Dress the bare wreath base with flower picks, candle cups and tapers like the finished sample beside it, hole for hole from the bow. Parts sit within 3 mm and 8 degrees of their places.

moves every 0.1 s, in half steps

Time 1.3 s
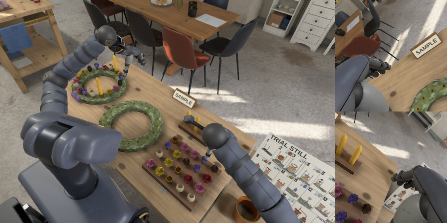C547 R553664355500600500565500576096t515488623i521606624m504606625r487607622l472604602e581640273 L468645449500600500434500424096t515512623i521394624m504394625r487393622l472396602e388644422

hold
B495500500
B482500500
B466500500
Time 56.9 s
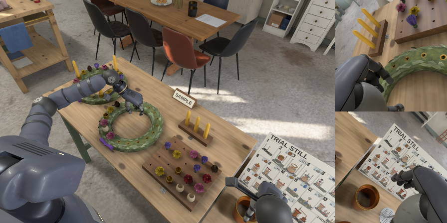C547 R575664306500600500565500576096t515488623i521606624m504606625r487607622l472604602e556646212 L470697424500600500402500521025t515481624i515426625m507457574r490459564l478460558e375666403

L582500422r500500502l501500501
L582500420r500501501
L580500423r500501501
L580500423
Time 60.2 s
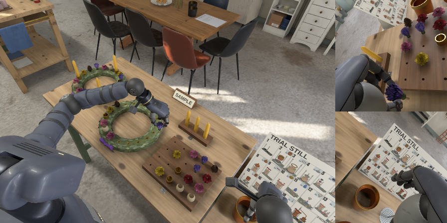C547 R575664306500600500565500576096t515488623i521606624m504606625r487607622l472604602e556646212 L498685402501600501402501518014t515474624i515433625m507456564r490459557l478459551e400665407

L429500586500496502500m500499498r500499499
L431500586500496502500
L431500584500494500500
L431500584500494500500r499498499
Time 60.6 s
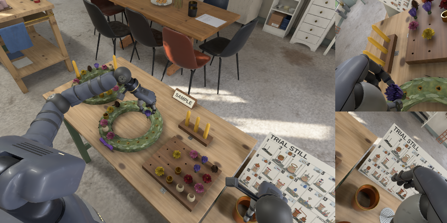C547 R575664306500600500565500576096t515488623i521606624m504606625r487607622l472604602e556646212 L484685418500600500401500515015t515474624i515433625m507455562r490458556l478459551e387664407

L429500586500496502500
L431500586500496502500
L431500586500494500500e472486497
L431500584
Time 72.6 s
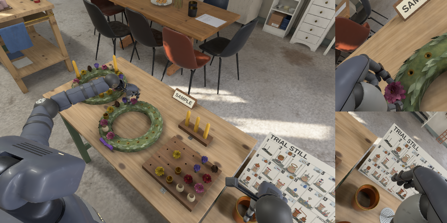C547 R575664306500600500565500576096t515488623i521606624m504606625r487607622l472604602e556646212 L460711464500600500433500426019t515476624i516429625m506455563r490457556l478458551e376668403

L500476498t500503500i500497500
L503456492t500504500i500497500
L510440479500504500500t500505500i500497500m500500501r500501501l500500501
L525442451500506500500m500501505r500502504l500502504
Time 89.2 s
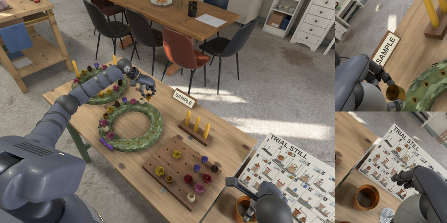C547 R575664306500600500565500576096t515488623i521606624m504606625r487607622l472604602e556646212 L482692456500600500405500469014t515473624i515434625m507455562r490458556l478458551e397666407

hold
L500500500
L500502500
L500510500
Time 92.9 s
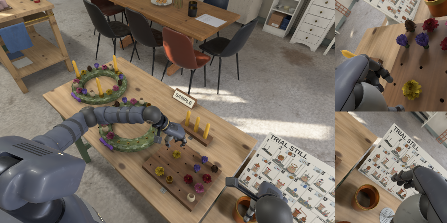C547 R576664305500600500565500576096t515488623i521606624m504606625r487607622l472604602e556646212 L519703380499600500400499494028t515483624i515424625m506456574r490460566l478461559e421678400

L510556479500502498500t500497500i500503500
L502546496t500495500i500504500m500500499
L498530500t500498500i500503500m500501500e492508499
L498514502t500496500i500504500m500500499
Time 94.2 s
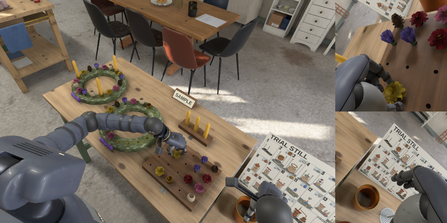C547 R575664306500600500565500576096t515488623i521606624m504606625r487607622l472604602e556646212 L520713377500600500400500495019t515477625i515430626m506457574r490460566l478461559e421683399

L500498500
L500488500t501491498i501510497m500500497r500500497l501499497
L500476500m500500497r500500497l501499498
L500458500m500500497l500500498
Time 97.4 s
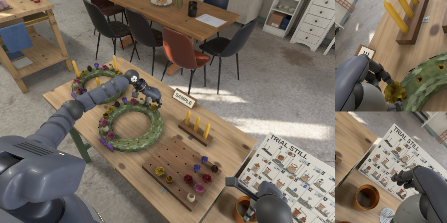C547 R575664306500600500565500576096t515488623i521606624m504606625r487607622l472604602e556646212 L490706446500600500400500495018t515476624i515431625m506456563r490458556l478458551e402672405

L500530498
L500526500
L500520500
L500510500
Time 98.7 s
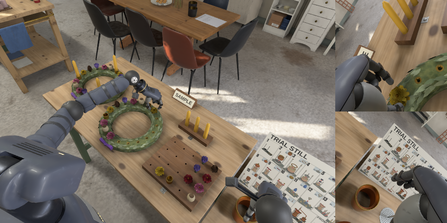C547 R575664306500600500565500576096t515488623i521606624m504606625r487607622l472604602e556646212 L491704445500600500400500495024t515480624i515427625m506456563r490458556l478458551e402673405

L535444456500502500500i500496500m500500506r500503503l501503503e517476506
L554460429500504502500t500501500i500499500m500500506r500501506l500501504
L567480414500504502500m500500506l501502504
L569490412500504500500m500500505r500501503l501501505
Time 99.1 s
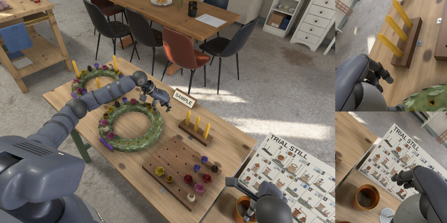C547 R575664306500600500565500576096t515488623i521606624m504606625r487607622l472604602e556646212 L503697430499600500400499497026t515482624i515425625m506456571r490460562l478461556e407670406

L568498410500504500500r500500502
L569500412500504500500m500500502r500500502
L568500410500506500500r500500502l500500502
L566500410500506498500r500500502e553500488
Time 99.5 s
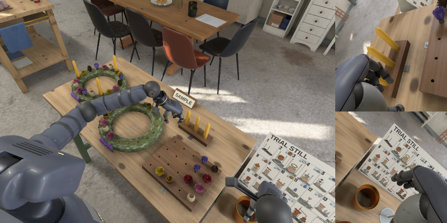C547 R575664306500600500565500576096t515488623i521606624m504606625r487607622l472604602e556646212 L518697411499600500400499501026t515482624i515425625m506456574r490460565l479461559e418672403

L566500410500506498500
L569500412500504500500
L569498412500504500500
L569500412500504500500r500500501
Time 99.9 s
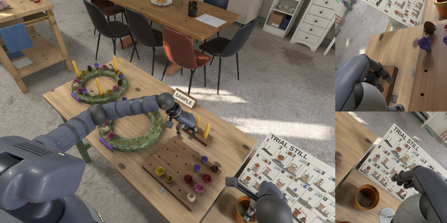C547 R576664306500600500566500576096t515488623i521606624m504606625r487607622l472604602e556646212 L533697393499600500400499504026t515482624i515425625m506456574r490460565l479461560e431671399

L569500412500504500500
L567504412500504498500
L565512414500504498500
L560522423e556496460
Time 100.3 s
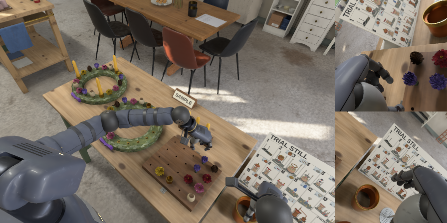C547 R575664306500600500565500576096t515488623i521606624m504606625r487607622l472604602e556646212 L547699374500600500400500507026t515482624i515425625m506456574r490460566l479461560e446671391

L540536447500502500500e537506468
L521544471t500497500i500503500
L505540489t501495500i501504500r500500499l500500499
L500526498t500497500i500502500r499500500l500499500
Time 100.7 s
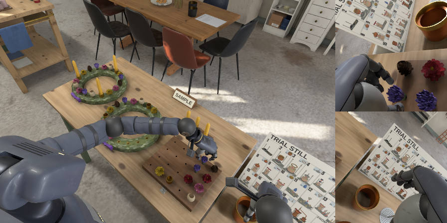C547 R575664306500600500565500576096t515488623i521606624m504606625r487607622l472604602e556646212 L551707368500600500400500508021t515478624i515428625m506456574r490460566l479461559e451674386

L498514502t500497500i500503500
Lt500501500i499500500
hold
Lt500501500i500499500l500501500
Lt500496500i500504500
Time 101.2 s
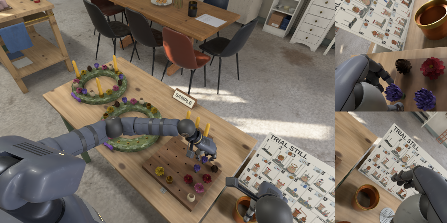C547 R576664306500600500565500576096t515488623i521606624m504606625r487607622l472604602e556646212 L551708368500600500400500508021t515479624i515428625m506456574r490460566l478461560e450675386

Lt500495500
Lt500495500i500505500
Lt500496500i500505500
Lt500498499i500503499
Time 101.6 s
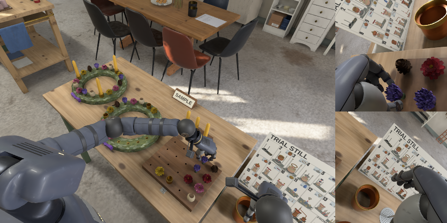C547 R576664306500600500565500576096t515488623i521606624m504606625r487607622l472604602e556646212 L551708368500600500400500508016t515475625i515432626m506456574r490460566l478461560e450675386

Lt501493498i501507498m500500498r500499498l501499498
L500498500t501492498i501508498m500500497r501500497
L500490500t501491498m500500497l501499497
L500476500m500500497r500500497
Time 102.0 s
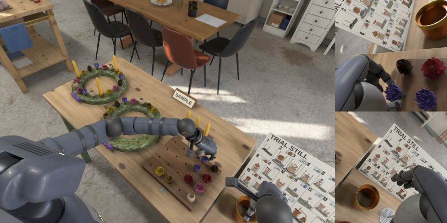C547 R576664306500600500565500576096t515488623i521606624m504606625r487607622l472604602e556646212 L551707369500600500400500508015t515474624i515433625m506456571r490460564l479460558e450674386

L500456500m500500497r500500497l501500498
L496440502i501508498m500500497r500500497l500500498
L486424516
L472420533m500500497r500500497l500500498
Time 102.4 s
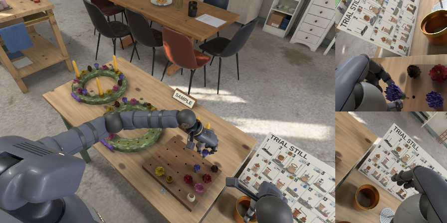C547 R576664305500600500565500576096t515488623i521606624m504606625r487607622l472604602e556646212 L549693371500600500400500508015t515474624i515433625m507456567r490460560l479460555e451669387

L452436558
L436460576m500500497r500499497l500499498e443484547
L427482585
L425494587
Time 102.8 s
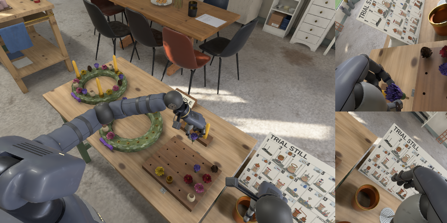C547 R575664306500600500565500576096t515488623i521606624m504606625r487607622l472604602e556646212 L536685386500600500400500508015t515474624i515433625m507456564r491459557l479459553e440665396

L427500587m500499498r499499499l500499498
L427500587
L427500589
L425500589r500498499
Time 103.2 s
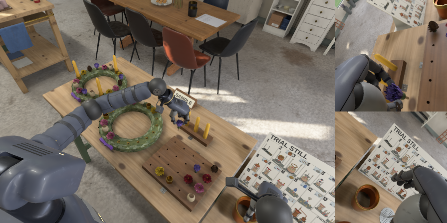C547 R576664306500600500565500576096t515488623i521606624m504606625r487607622l472604602e556646212 L520686405500600500400500508015t515474624i515433625m507455563r490459556l478458551e425667403

L427500587
L427500587e440494517
L427504587e441490515
L429506584e449494510
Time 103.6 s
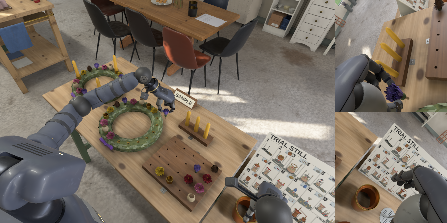C547 R575664306500600500565500576096t515488623i521606624m504606625r487607622l472604602e556646212 L506686421500600500400500508015t515474624i515433625m507455562r490457556l478458551e412666406

L436514576
L448522560
L468526538
L486522518
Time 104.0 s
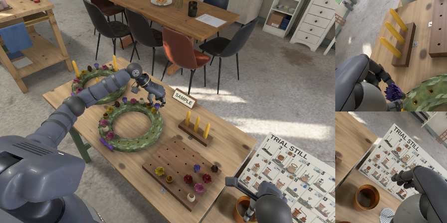C547 R575664306500600500565500576096t515488623i521606624m504606625r487607622l472604602e556646212 L495690435500600500400500508015t515474624i515433625m507455562r490457556l478458551e404667407

L496514504
hold
hold
L500508500
L500518500
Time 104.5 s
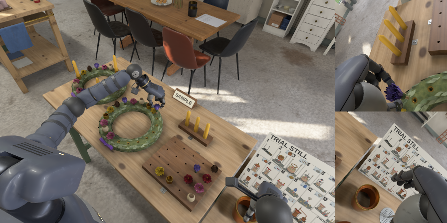C547 R575664306500600500565500576096t515488623i521606624m504606625r487607622l472604602e556646212 L495692435500600500400500508015t515474624i515433625m507455562r490457556l478458551e404668406

L500532500
L500542500
L498542498
L498532500
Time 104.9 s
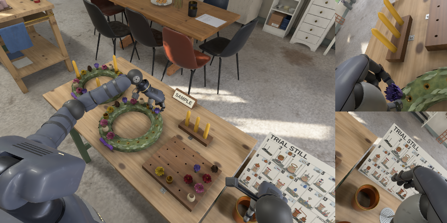C547 R575664306500600500565500576096t515488623i521606624m504606625r487607622l472604602e556646212 L495700435500600500400500508015t515474624i515433625m507455562r490457556l478458551e403672405

L500526500
L500524500
L500524500
L500518500
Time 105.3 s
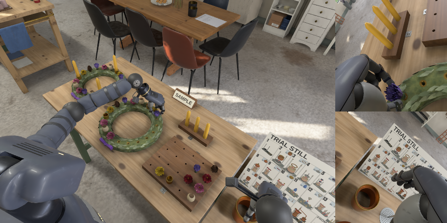C547 R575664306500600500565500576096t515488623i521606624m504606625r487607622l472604602e556646212 L495705435500600500400500508015t515474624i515433625m507455562r490457556l478458551e402675405

L500510500
hold
hold
hold
Lt500496499i500504499
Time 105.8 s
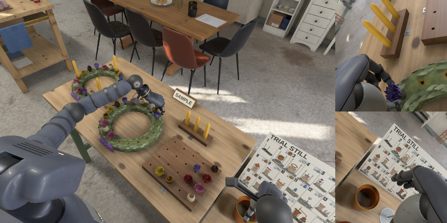C547 R575664306500600500565500576096t515488623i521606624m504606625r487607622l472604602e556646212 L495707435500600500400500508015t515474624i515433625m507455562r490457556l478458551e402675405

L500496500t500499500i500501500
L500486500t500502500i500499500
L502474496t500503500i500497500
L514462482t500504500i500496500
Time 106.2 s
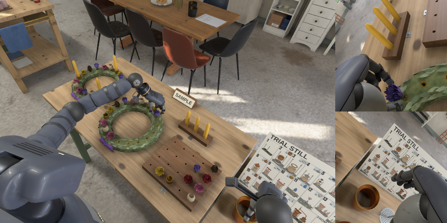C547 R575664306500600500565500576096t515488623i521606624m504606625r487607622l472604602e556646212 L495704435500600500400500508018t515476624i515431625m507455562r490457556l478458551e403674405

L530456464t500505500i500495500m500501503r500501502l500501501
L552466440i500496500m500501507r500503503l501503503
L568480424i500497500m500501508r500501505l501502505e544494497
L575494415m500500506r500501504e552496494
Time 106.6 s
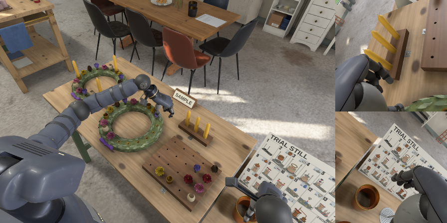C547 R575664306500600500566500576096t515488623i521606624m504606625r487607622l472604602e556646212 L507697421500600500400500508025t515481624i515425625m507457570r490459560l479461555e409672405

L577498413t500501500m500500505l500500502
L575500413r500500502l500500503
L575500413r500500502
L575500413r500500502l500500503
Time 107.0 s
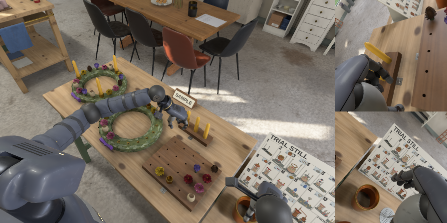C547 R575664306500600500565500576096t515488623i521606624m504606625r487607622l472604602e556646212 L523697403500600500400500508026t515481624i515425625m507457574r490459563l478461558e422672402

L575498413r500500502
L575498415r500500502
L575500415m500500501r500500502
L575500413e572488462
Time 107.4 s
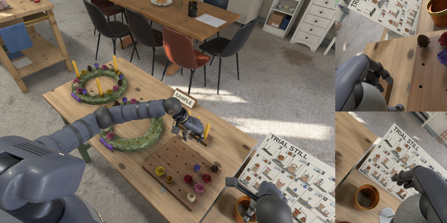C547 R575664306500600500565500576096t515488623i521606624m504606625r487607622l472604602e556646212 L539697385499600500400499508026t515481624i515425625m507457574r490459565l478461559e438672395

L575500413r500501501
L575502415
L573506415
L569518420e561476449
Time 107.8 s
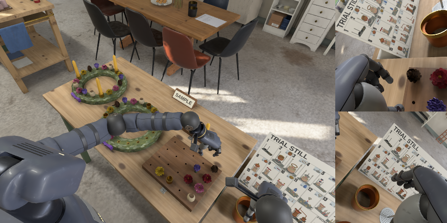C547 R576664306500600500565500576096t515488623i521606624m504606625r487607622l472604602e556646212 L554698369499600500400499508026t515481624i515425625m507457574r490460566l478461559e454669385

L560534429e550462460
L536548458e526470481
L513554487t500497500i500503500e506488497
L500546502t501496500i501504500m500500499r500500499e496498504
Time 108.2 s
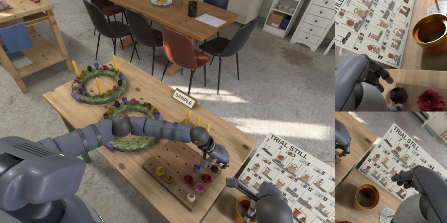C547 R576664305500600500566500576096t515488623i521606624m504606625r487607622l472604602e556646212 L562708359499600500400499508024t515480624i515426625m507457574r490460566l478461559e461664379

L498530504t500498500i500502500m499500500r500499500e494498505
L498514500t500497500i500503500m500500499
Lt500501500i499500500m500500501r500500501
Lt500501500
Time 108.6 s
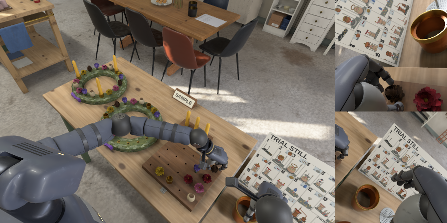C547 R576664305500600500565500576096t515488623i521606624m504606625r487607622l472604602e556646212 L562711359500600500400500508021t515479624i515428625m506457574r490460566l478461559e460663380

Lt500501500i500499500m500500501
hold
hold
L500500500t500496500i500505500
hold
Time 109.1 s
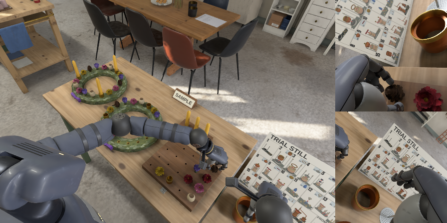C547 R576664306500600500565500576096t515488623i521606624m504606625r487607622l472604602e556646212 L562711359500600500400500508019t515477624i515430625m506457575r490460567l478461559e460663380

Lt500496500i500505500
Lt500496500i500505500
Lt500497499i500504499m500500499r500500499
Lt500493499i501508498m500500497r500500497l501500498
L500494500i501508498
